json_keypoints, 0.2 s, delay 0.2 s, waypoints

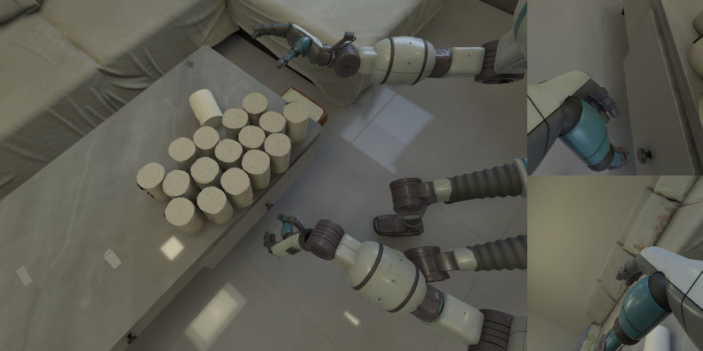R 582 -513 716, 88 44 17, 44 -90 7, 119, tips 21 -14 152, 30 130 154, 6 130 155. L 589 -41 375, 21 -69 -69, -55 -67 50, 56, tips 21 -20 153, 30 -96 155, 6 -96 154. Camera 604 155 1317, 2 -39 -92, -100 4 -4
{"right": {"points": [476.1, -566.1, 695.8, 551.6, -450.8, 711.1, 612.3, -575.5, 720.2], "thumb": [21.3, -13.5, 151.9], "index": [30.0, 129.5, 153.6], "middle": [5.7, 130.2, 154.5]}, "left": {"points": [563.7, 41.3, 458.4, 568.6, -66.8, 394.0, 610.1, -15.8, 356.3], "thumb": [21.5, -20.0, 153.1], "index": [29.8, -96.3, 154.7], "middle": [5.9, -96.1, 154.5]}}

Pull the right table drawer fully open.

{"right": {"points": [476.2, -565.9, 695.7, 551.7, -450.6, 711.0, 612.4, -575.3, 720.2]}, "left": {"points": [563.0, 26.3, 448.4, 569.1, -80.4, 383.1, 608.4, -31.9, 347.2], "thumb": [21.4, -24.0, 153.1], "index": [29.8, -93.8, 154.7]}}
